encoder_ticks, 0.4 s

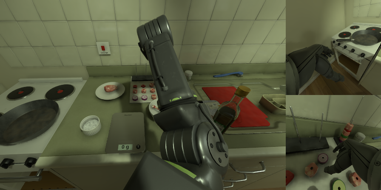R joints 129 36 127 89 -53 -13 -69, 364 -723 51, 40 -4 -92, -10 -99 0, 36, tips 13 6 105, 13 73 105, 5 36 62, -8 34 55, -18 33 50. L joints 113 89 -96 125 87 -60 59, 459 294 211, 9 -46 -88, -98 -18 0, 72, tips 13 3 104, 18 -82 105, 4 -82 105, -11 -82 102, -23 -83 89. Torso joints 748. Base. Head -58 40. Camera 99 -72 498, 41 -65 -64, -85 -53 0
3516,2460,3494,3056,1450,1896,1263,36,13,6,105,13,73,105,5,36,62,-8,34,55,-18,33,50,3336,3063,952,3472,3042,1368,2720,72,13,3,104,18,-82,105,4,-82,105,-11,-82,102,-23,-83,89,748,0,0,2048,1389,2502

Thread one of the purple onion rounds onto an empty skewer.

3619,2578,3525,2958,1119,1868,1308,36,12,6,105,13,73,105,5,36,62,-8,34,55,-18,33,49,3335,3062,951,3471,3041,1369,2720,72,13,3,104,18,-82,105,4,-83,105,-11,-82,102,-23,-83,89,748,0,0,2048,1390,2502
